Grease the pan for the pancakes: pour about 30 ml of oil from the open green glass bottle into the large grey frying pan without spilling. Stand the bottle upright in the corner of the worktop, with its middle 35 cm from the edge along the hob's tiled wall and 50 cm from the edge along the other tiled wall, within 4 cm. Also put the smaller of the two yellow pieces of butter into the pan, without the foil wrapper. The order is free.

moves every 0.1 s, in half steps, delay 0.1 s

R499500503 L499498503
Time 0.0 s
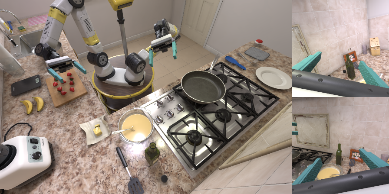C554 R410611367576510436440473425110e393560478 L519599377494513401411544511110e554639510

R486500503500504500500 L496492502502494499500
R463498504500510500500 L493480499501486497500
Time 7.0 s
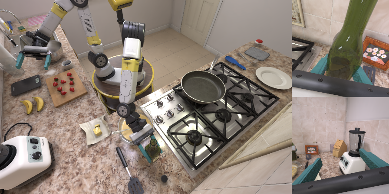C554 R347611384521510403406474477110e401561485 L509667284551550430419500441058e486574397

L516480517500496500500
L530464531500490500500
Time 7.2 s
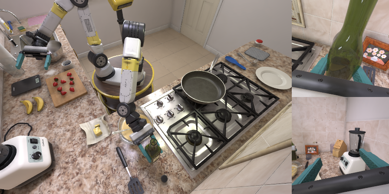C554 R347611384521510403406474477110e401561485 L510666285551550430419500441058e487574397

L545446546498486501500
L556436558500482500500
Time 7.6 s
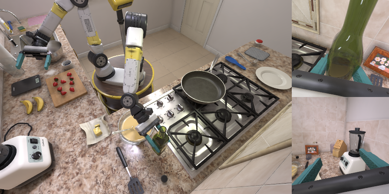C554 R348611384521510403406474477110e401561485 L521655295559550437427500432058e489569407

L573456572504474507500
L576468577505472509500
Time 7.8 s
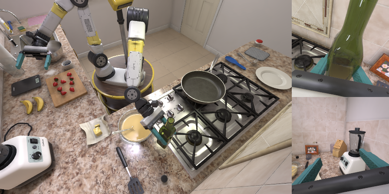C554 R347611384521510403406474477110e401561485 L528650303563552443433500426058e491566414

L578482578506470511500
L579494580506468515500
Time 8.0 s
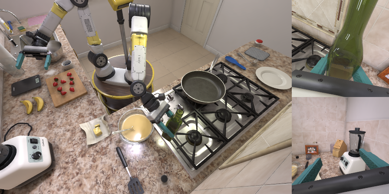C554 R347611384521510403406474477110e401561485 L537647311567556451441499419058e492564420

L576498582507466517500
L572500584509468516500
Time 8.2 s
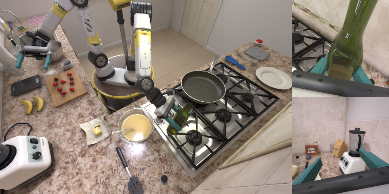C554 R348611384521510403406474477110e401561485 L545647320569561461452497412058e494564423

L566500585507468517500
L560502586505470518500
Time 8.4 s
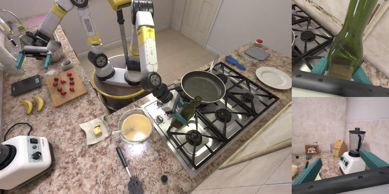C554 R348611384521510403406474477110e401561485 L553648329569567471463498407058e495563426

L550502589504470520500
L539504590504470520500
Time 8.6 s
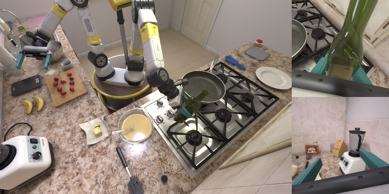C554 R348611384521510403406474477110e401561485 L560648338566572480474497403058e497563429

L530504590502472521500
L522506592502472524500
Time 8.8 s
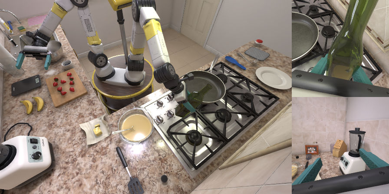C554 R348611384521510403406474477110e401561485 L563649348562578488485497401058e497562433

L514504594502472524500
L507506594502474524500
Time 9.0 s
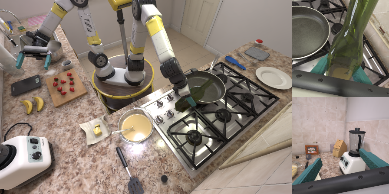C554 R348611384521510403406474477110e401561485 L566650358555583495496496400058e498561437

L500508593498476526500
L497508595498474526500
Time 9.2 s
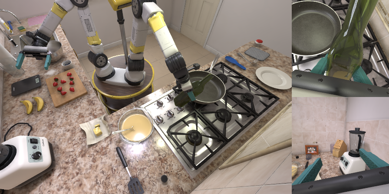C554 R348611384521510403406474477110e401561485 L566652368547588500506497400058e498561441

L494506594498474526500
L494508590499476528500
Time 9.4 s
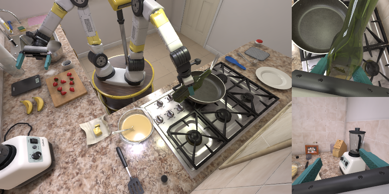C554 R348611384521510403406474477110e401561485 L566653378538592503516497401058e498561446

L493510581497480529500
L492514566495482532500
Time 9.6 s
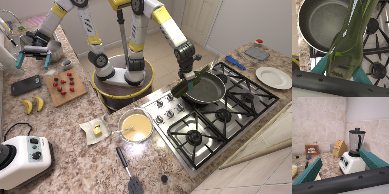C554 R348611384521510403406474477110e401561485 L565654388528596505525498403058e497561450

L491516546493486533500
L492518527493492533500
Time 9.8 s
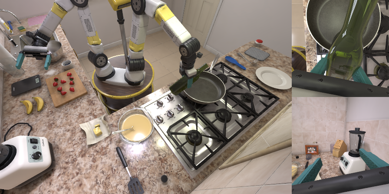C554 R348611384521510403406474477110e401561485 L564656394515599504531499405058e497561452

L491522514491498534500
L492522502488500533500
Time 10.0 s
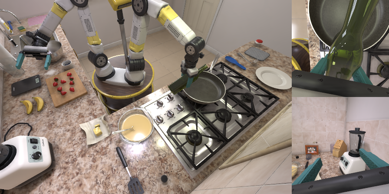C554 R348611384521510403406474477110e401561485 L563659396502600501533501406058e499561450

L493522499488500532500
L493520499488500529500
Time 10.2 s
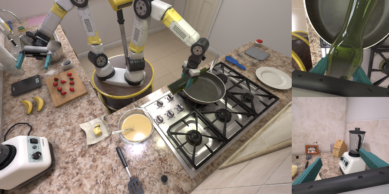C554 R348611384521510403406474477110e401561485 L562662396489599497533501406058e501561444

L493520499490500528500
L494520501490500528500
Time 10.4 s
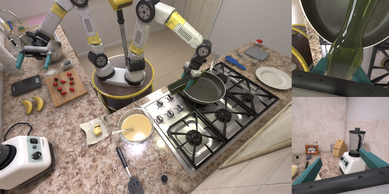C554 R348611384521510403406473477110e401561485 L562665395478597493533500406058e504563438

L494520501490500528500
L494518501491498525500
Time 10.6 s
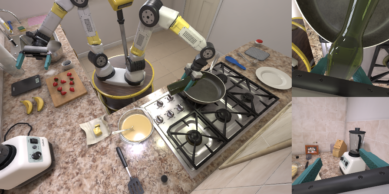C554 R348611384521510403406473477110e401561485 L561667395468594489533500406058e507565431

L494514501493498520500
L496506502494500514500
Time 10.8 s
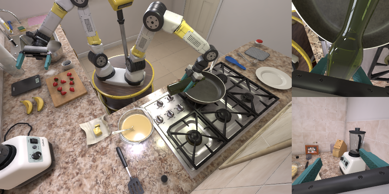C554 R348611384521510403406473477110e401561485 L561670395459590486534500406058e512568426

L496500502495500512500
L496496502498500508500
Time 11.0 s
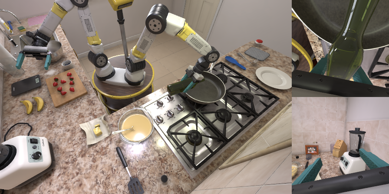C554 R348611384521510403406473477110e401561485 L560671395455588484533500406058e515569423

hold
L497496504
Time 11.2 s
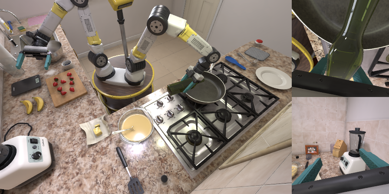C554 R348611384521510403406473477110e401561485 L560671395453587483533500406058e516570422

hold
hold
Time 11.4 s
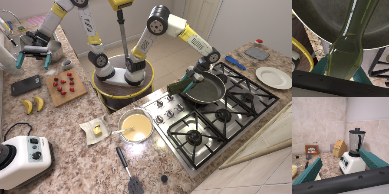C554 R348611384521510403406473477110e401561485 L560671395453587484533500406058e516570422

hold
hold
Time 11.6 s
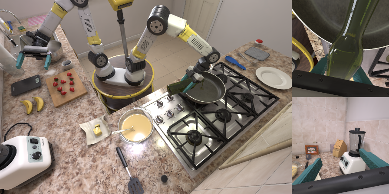C554 R348611384521510403406473477110e401561485 L560671395453587484533500406058e516570422

hold
L497494504
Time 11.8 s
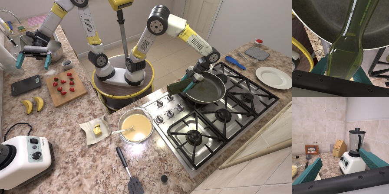C554 R348611384521510403406473477110e401561485 L560671395453587484533500406058e516570422

hold
hold
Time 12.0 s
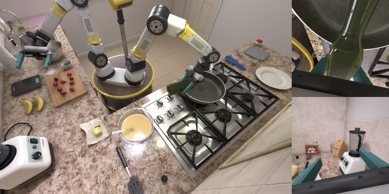C554 R348611384521510403406473477110e401561485 L560671395453587484533500406058e516570422

hold
hold
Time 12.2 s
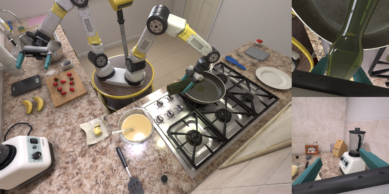C554 R348611384521510403406473477110e401561485 L560671395453587484533500406058e516570422

hold
hold
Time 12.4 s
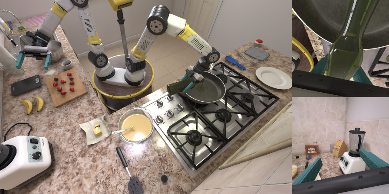C554 R348611384521510403406473477110e401561485 L560671395453587484533500406058e516570422

hold
hold
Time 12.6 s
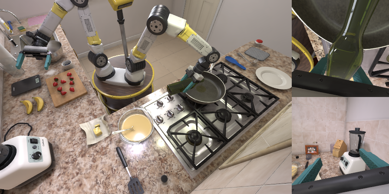C554 R348611384521510403406473477110e401561485 L560671395453587484533500406058e516570422

hold
hold
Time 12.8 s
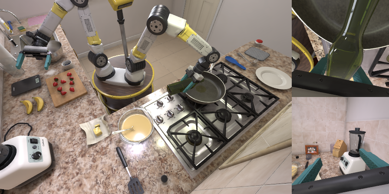C554 R348611384521510403406473477110e401561485 L560671395453587484533500406058e516570422

hold
hold
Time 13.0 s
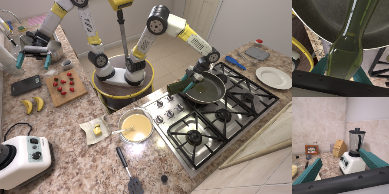C554 R348611384521510403406473477110e401561485 L560671395453587484533500406058e516570422

hold
L499496503499500503500
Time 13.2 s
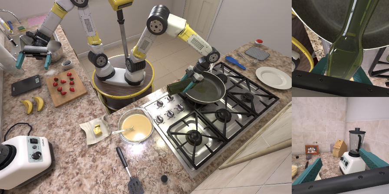C554 R348611384521510403406473477110e401561485 L560671395453587484533500406058e516570422

L499496503497500504500
hold
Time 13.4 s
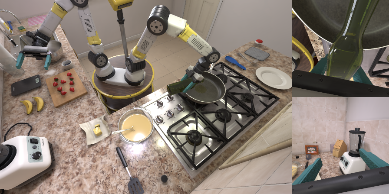C554 R348611384521510403406473477110e401561485 L560671395452586483533500406058e516570422

hold
L498494501
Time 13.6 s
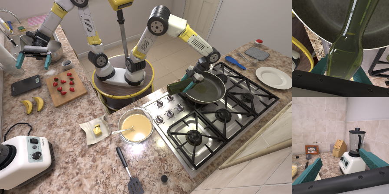C554 R348611384521510403406473477110e401561485 L560671395452586483533500406058e517571422

hold
hold
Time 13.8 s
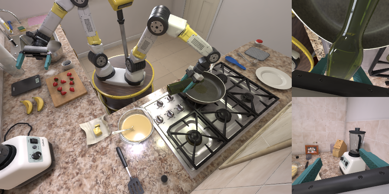C554 R348611384521510403406473477110e401561485 L560671395452586483533500406058e517571422

hold
hold
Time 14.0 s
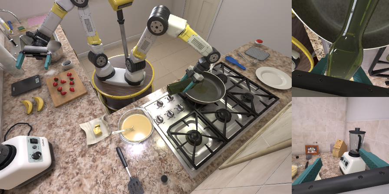C554 R348611384521510403406473477110e401561485 L560671395452586483533500406058e516571422

hold
hold
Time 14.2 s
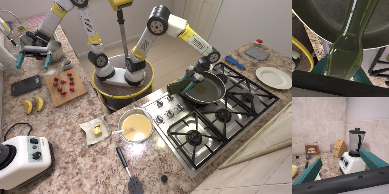C554 R348611384521510403406473477110e401561485 L560671395452586483533500406058e516571422

hold
hold
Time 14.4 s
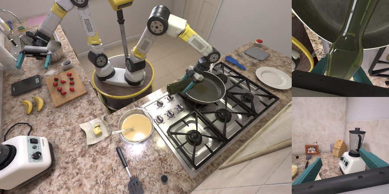C554 R348611384521510403406473477110e401561485 L560671395452586483533500406058e516571422

hold
hold
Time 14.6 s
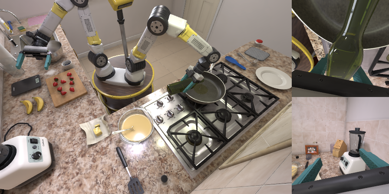C554 R348611384521510403406473477110e401561485 L560671395452586483533500406058e516571422

hold
hold
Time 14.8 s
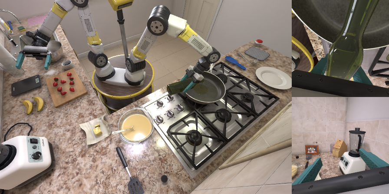C554 R348611384521510403406473477110e401561485 L560671395452586483533500406058e516571422

hold
hold
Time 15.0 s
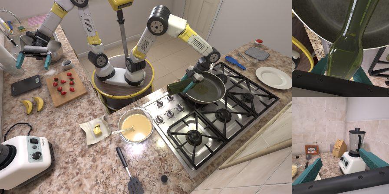C554 R348611384521510403406473477110e401561485 L560671395452586483533500406058e516571422

hold
hold
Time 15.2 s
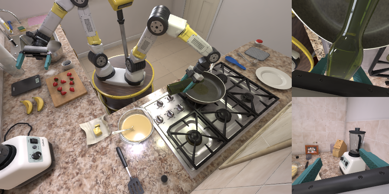C554 R348611384521510403406473477110e401561485 L560671395452586483533500406058e516571422

L500494504503500494500
L503492505506500486500
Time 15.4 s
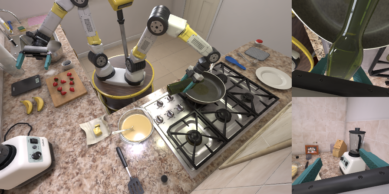C554 R348611384521510403406473477110e401561485 L560671395452586483534500406058e516571422

L505482504506500481500
L505474504507500476500
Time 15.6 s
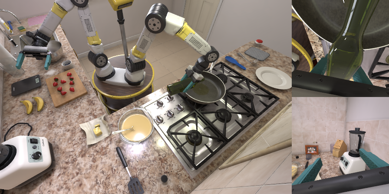C554 R348611384521510403406473477110e401561485 L560670395458590486533500406058e514569424

L505470504510500472500
L505468504511500469500
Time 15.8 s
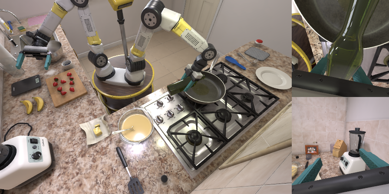C554 R348611384521510403406473477110e401561485 L561667395468594489534500406058e510566429

L507466505512500468500
L507466505512502467500
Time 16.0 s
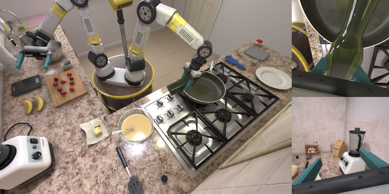C554 R348611384521510403406473477110e401561485 L562664395480598493534500406058e505563436

L505466497510504467500
L500468484510506467500
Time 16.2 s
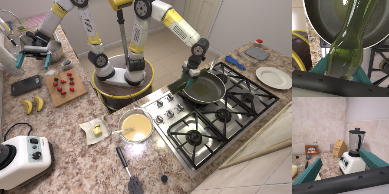C554 R348611384521510403406473477110e401561485 L563661396494600498533500406058e501562444

L497470461505510468500
L491474441502514470500
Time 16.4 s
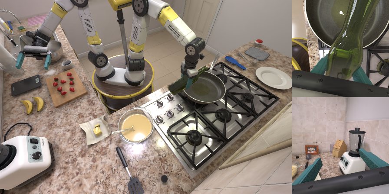C554 R348611384521510403406473477110e401561485 L563658393507600502530499405058e499561449

L485480426501520472500
L481484415501524472500
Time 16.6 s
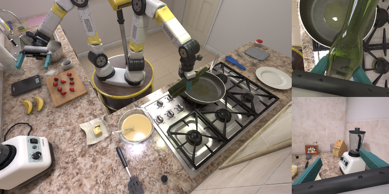C554 R348611384521510403406474477110e401561485 L562656385519598501524497403058e498561451

L480484408499524473500
L479482407497524474500
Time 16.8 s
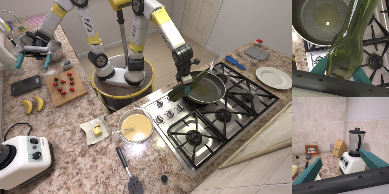C554 R348611384521510403406474477110e401561485 L560655375530595500514495401058e498561448

L478482408500526475500
L476482409500526475500
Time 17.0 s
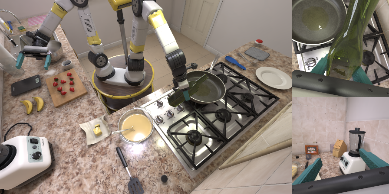C554 R348611384521510403406473477110e401561485 L558653365540592496504494400058e498561445

L473484408497526474500
L470484410497526474500
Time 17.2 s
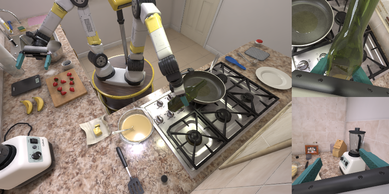C554 R348611384521510403406474477110e401561485 L555652354548587492494494400058e497561439

L462484412497528477500
L453486412498530479500
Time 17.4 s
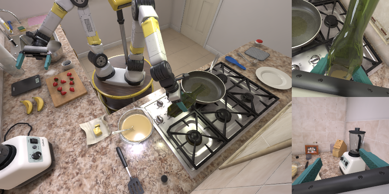C554 R348611384521510403406474477110e401561485 L552650344556582486483495402058e497562435

L445488414496530480500
L438490415494530480500
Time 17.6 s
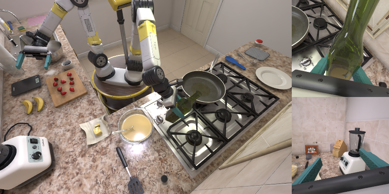C554 R348611384521510403406474477110e401561485 L546649334560577479472496404058e496562430

L430490420494530480500
L424492425493532483500
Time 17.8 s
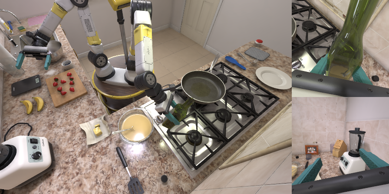C554 R348611384521510403406474477110e401561485 L539649324563571470461496408058e494563426

L415496430492532486500
L411498436493532488500
